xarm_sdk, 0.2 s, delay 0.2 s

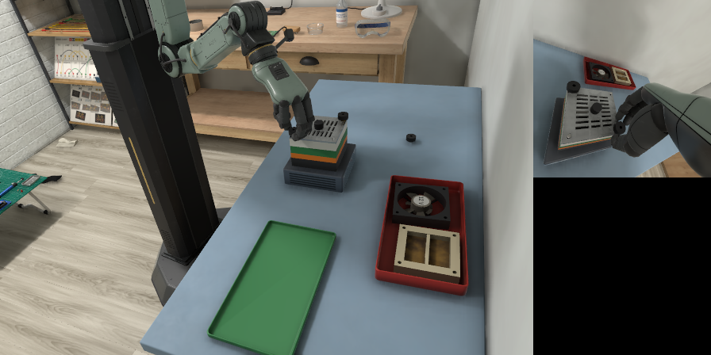R 471 -109 151, -1 0 -100, 87 -48 -1, 30, tips 20 31 148, 31 81 150, 8 81 149, -13 48 76. Camera 876 -818 623, -46 66 -60, 86 50 -12
arm.set_servo_cartesian([470.8, -109.1, 151.3, -179.3, 0.3, 61.0])
arm.set_gripper_position(225)
arm.move_thumb(19.7, 31.3, 148.3)
arm.move_index(31.2, 80.6, 149.5)
arm.move_middle(8.2, 81.2, 149.3)
arm.move_ring(-13.4, 48.4, 75.6)

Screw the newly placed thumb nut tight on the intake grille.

arm.set_servo_cartesian([470.5, -109.7, 151.5, -179.5, -0.2, 91.2])
arm.set_gripper_position(214)
arm.move_thumb(18.9, 32.0, 148.4)
arm.move_index(31.2, 80.2, 150.0)
arm.move_middle(8.2, 81.0, 149.4)
arm.move_ring(-13.4, 48.4, 79.5)
